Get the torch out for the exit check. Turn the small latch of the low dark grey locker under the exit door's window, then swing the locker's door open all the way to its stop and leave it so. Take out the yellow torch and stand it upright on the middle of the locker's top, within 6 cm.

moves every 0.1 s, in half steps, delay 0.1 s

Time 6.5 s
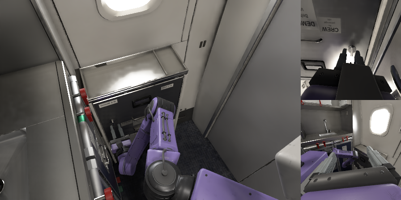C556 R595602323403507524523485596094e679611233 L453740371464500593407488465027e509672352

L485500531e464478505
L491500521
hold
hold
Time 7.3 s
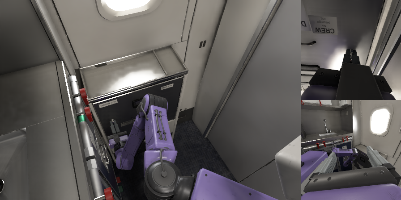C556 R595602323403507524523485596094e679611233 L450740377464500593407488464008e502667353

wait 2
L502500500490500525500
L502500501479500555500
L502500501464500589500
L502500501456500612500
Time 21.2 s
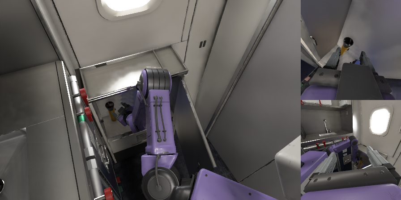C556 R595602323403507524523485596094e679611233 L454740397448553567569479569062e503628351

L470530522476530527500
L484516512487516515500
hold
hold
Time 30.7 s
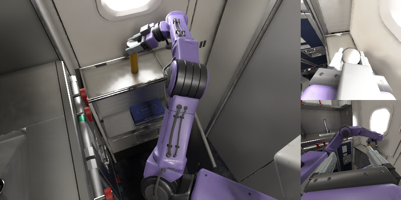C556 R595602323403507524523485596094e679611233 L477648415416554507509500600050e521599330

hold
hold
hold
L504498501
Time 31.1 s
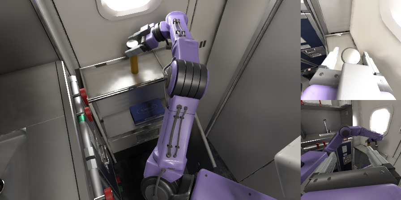C556 R595602323403507524523485596094e679611233 L477648415416554507509500600076e521599330

L516494498
L532486496
L552476495
L573464494
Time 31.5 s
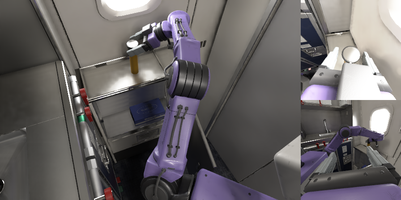C556 R595602323403507524523485596094e679611233 L479647415416554507509500600076e521599329

L595460491
L605462491
L600470490
L579480493
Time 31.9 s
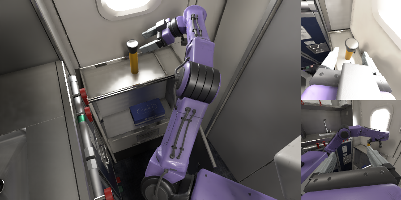C556 R595602323403507524523485596094e679611233 L494641414416554507509500600076e527599328

L548488494
hold
hold
L500500500
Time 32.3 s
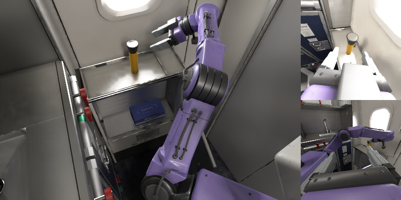C556 R595602323403507524523485596094e679611233 L502639413416554507509500600076e532601327

hold
hold
hold
hold
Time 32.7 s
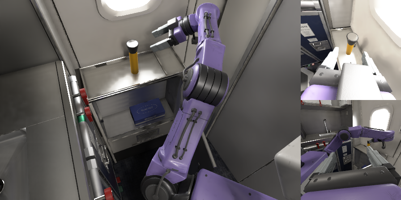C556 R595602323403507524523485596094e679611233 L502639413416554507509500600076e532601327

hold
hold
hold
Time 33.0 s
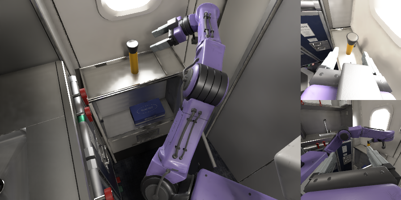C556 R595602323403507524523485596094e679611233 L502639413416554507509500600076e532601327

hold
hold
hold
hold
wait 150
done
